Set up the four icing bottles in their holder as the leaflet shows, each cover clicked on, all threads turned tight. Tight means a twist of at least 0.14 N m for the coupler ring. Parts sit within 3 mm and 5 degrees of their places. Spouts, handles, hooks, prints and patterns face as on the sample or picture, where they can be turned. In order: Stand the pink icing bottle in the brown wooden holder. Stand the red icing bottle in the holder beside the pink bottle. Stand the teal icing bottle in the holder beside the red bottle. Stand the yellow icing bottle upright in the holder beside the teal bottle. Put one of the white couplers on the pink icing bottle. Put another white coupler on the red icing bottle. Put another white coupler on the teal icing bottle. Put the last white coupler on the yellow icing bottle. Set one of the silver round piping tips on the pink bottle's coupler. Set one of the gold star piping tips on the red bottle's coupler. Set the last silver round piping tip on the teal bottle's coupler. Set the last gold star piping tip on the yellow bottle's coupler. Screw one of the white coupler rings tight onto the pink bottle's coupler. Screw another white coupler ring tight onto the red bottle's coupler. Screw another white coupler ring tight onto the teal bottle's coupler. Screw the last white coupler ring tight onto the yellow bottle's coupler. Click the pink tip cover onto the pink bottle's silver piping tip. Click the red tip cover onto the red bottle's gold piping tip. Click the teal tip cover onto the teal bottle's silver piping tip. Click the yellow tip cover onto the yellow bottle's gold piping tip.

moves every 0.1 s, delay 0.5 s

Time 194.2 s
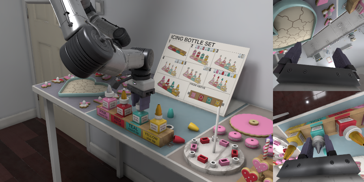C522 R506620497500600500456500590034e469552428 L459611593447564444514441420094e428558674

R501501500500558499500e481515511
R500501500500558499500
R501501500500558500500
R501501500500557500500
R501501500500550500500
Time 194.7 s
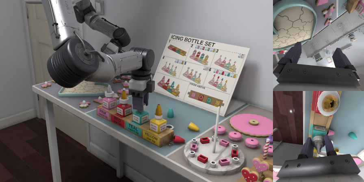C522 R506620497500600500549500587034e461559431 L459611593447564444514441420094e428558674

R500501500500540500500
R500501500500523500500
R500501500500508500500
R500501500500501500500
hold
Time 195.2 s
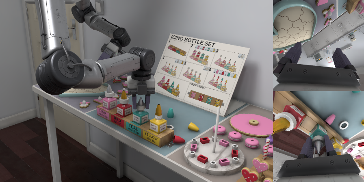C522 R506620497500600500599500489034e448569440 L459611593447564444514441420094e428558674

R500501500500500500510
R500501500500499500509
hold
hold
hold
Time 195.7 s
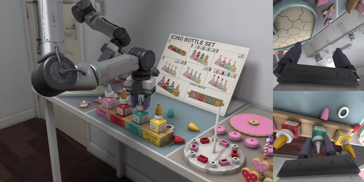C522 R506620497500600500592500461034e446571442 L459611593447564444514441420094e428558674

hold
R501500500500497500500
R500500500500485500500e509493492
R500500500500469500500
R500499499500455500500
R500500500500445500500
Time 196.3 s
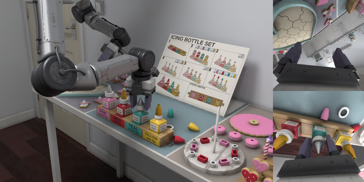C522 R506620497500600500592500462043e446571442 L459611593447564444514441420094e428558674

R500500500500441500500
R500500500500441500500
R500500500500441500500
R500500500500440500500
R500500500500440500500
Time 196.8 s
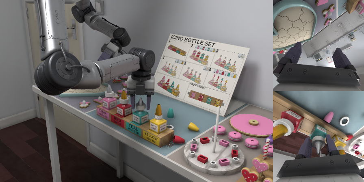C522 R506620497500600500599500512043e453565436 L459611593447564444514441420094e428558674

R500499500500441500500e521483491
R500499500500441501500
R500500500500441501500
R500500500500441500500
R500500500500441500500
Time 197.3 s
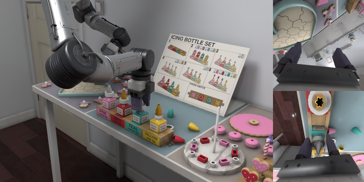C522 R506620497500600500544500590043e462558431 L459611593447564444514441420094e428558674

R501500500500440500500
R500500500500441501500e519483498
R500500500500441501500
R501499500500441500500
R500500501500440500500
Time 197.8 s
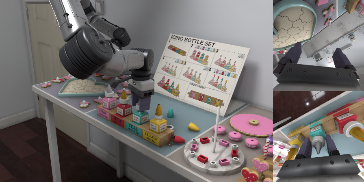C522 R506620497500600500440501580043e472550427 L459611593447564444514441420094e428558674

R499500500500440500500
R500500500500440501500
R500499500500441501500e520482503
R501499500500441500500
R500500500500441500500
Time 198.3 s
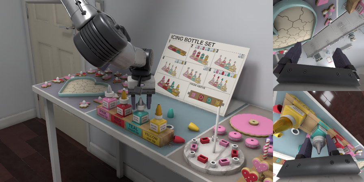C522 R506620497500600500404500472043e483540427 L459611593447564444514441420094e428558674

R499500500500441500500
R500500500500441500500
R501500500500440500500e523480511
R501500500500442500500
R500499500499450500500
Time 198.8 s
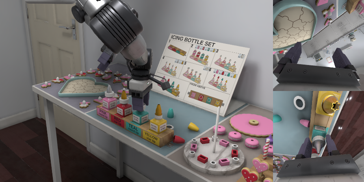C522 R506620497500600500482500402043e493532428 L459611592447564444514441420094e428558674

R499500500499460501500
R500500501500477501500
R501500500500492500500
hold
hold
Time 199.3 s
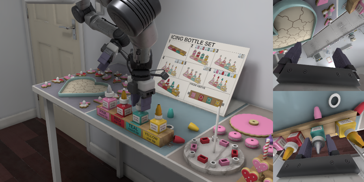C522 R506620497501600500571500430043e502524433 L459611593447564444514441420094e428558674

R500500500500501500486
hold
hold
hold
hold
